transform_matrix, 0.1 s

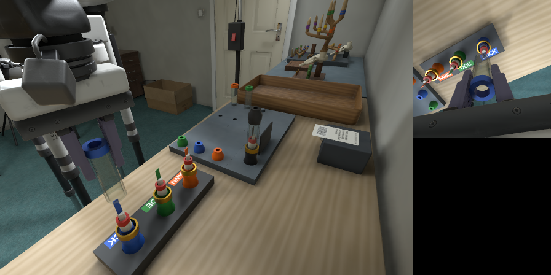R 705 -240 219, 0 0 -100, -22 -97 0, 29. Camera 947 -325 387, -50 68 -54, 82 57 -4
matrix: 0.975 -0.222 -0.003 0.705 -0.222 -0.975 0.004 -0.240 -0.003 -0.003 -1.000 0.219; gripper: 0.029

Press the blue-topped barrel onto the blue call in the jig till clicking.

matrix: 0.975 -0.223 -0.003 0.706 -0.223 -0.975 0.001 -0.244 -0.003 0.000 -1.000 0.189; gripper: 0.016
